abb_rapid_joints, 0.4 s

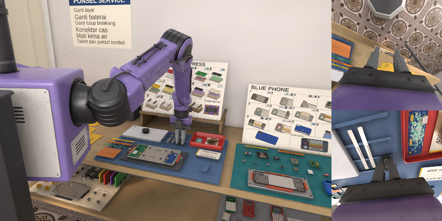R joints 129 35 -1 85 137 49 -1, 514 -449 33, 0 0 -100, -30 -95 0, 16. L joints 113 37 70 132 75 88 -115, 327 72 141, 0 0 -100, 0 100 0, 40. Torso joints 773. Camera -515 -399 527, 95 2 -32, 2 -100 1
T_ROB_R: MoveAbsJ [128.8,34.6,-1.3,85.5,137.1,48.7,-1.1], vmax, fine, tool0;
T_ROB_R: g_MoveTo 15.7;
T_ROB_L: MoveAbsJ [113.3,36.5,70.2,132.2,75.0,87.6,-114.6], vmax, fine, tool0;
T_ROB_L: g_MoveTo 40.3;
Set_torso [772.6];

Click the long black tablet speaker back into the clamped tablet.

T_ROB_R: MoveAbsJ [143.6,34.1,-9.5,101.8,134.8,44.7,3.8], vmax, fine, tool0;
T_ROB_R: g_MoveTo 0.0;
T_ROB_L: MoveAbsJ [113.5,36.5,70.3,132.2,75.1,87.7,-114.7], vmax, fine, tool0;
Set_torso [771.7];
